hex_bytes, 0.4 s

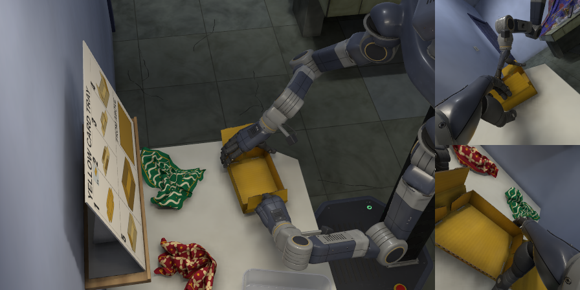R 116 1445 1079, 0 100 0, -95 0 -32, 96, tips 15 -33 109, 21 127 110, 4 127 111, -13 125 110, -28 118 91. L 168 1417 871, -13 88 45, 27 47 -84, 32, tips 15 -23 124, 23 -70 125, 6 -70 126, -10 -40 66, -21 -39 60. Base. Camera 1484, 1 79 62, 100 -1 0

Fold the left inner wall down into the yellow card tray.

8008008008008008000008008008008008008008008008007FF7F37FE80080080080D5DC927800800800AAC800800800800800800800800800800800800800800800800800800
